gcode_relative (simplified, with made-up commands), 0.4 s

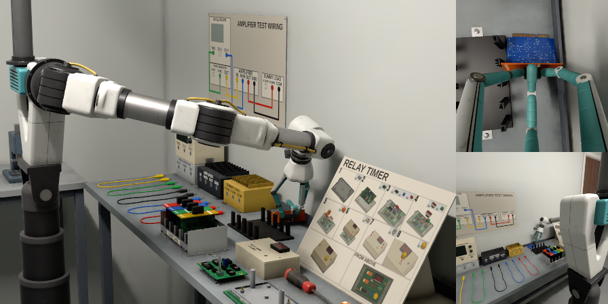R 691 -211 35, 9 37 -93, 82 -56 -14, 39, tips 0 -22 200, 20 13 200, 27 -16 165. Base. Camera -434 -2036 676, 44 87 -21, 89 -45 0

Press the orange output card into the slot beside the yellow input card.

G91 G1 X-3.9 Y0.2 Z51.9 A0.0 B0.0 C0.0 S23.6
M100 (thumb) 0.0 1.0 -0.2
M100 (index) 0.7 -1.9 0.0
